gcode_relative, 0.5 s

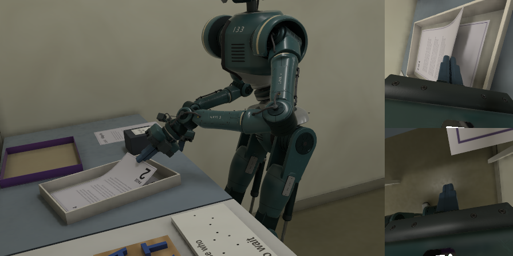R 274 -286 717, 38 0 -93, -3 -100 -1, 0. L 549 138 890, 75 -29 -59, -65 -13 -75, 2. Base. Camera 869 1462 1385, -34 -89 -29, -92 38 -9

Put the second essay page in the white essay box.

T1 G91 G1 X0.0 Y0.0 Z0.0 A0.0 B0.0 C0.0 S0.4
T2 G91 G1 X-13.2 Y-2.8 Z-25.8 A-0.5 B1.5 C0.0 S0.1
